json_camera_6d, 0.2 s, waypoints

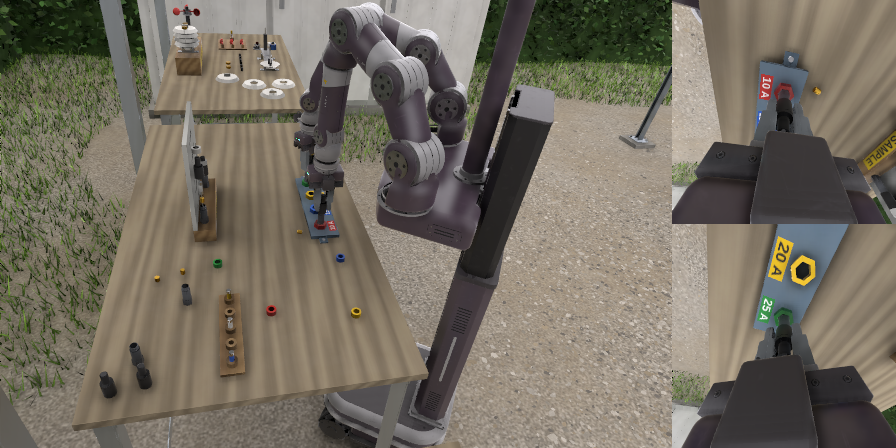R -90 -193 1486, -8 80 59, -73 36 -58, 24. L -39 -54 1297, -9 80 60, -97 7 -24, 23. Base. Camera 815, 8 -80 -59
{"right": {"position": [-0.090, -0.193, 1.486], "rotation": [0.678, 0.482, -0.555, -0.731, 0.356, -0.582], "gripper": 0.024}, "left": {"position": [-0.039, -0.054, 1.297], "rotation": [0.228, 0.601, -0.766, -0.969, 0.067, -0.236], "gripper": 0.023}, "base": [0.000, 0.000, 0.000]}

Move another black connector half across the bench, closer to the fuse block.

{"right": {"position": [-0.090, -0.195, 1.485], "rotation": [0.679, 0.471, -0.563, -0.731, 0.360, -0.580], "gripper": 0.014}, "left": {"position": [-0.040, -0.055, 1.295], "rotation": [0.229, 0.593, -0.772, -0.970, 0.071, -0.233], "gripper": 0.001}, "base": [0.000, 0.000, 0.000]}
